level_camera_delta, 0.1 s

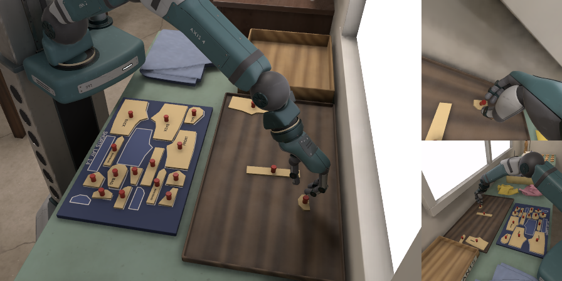R 202 676 602, -5 100 5, 80 7 -60, 17, tips 15 30 124, 24 62 125, 6 63 125. Base. Camera 738, 0 67 74, 100 0 0

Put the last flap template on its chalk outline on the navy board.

R503501496498489508496t500504499i500498500m500498500 B500500500
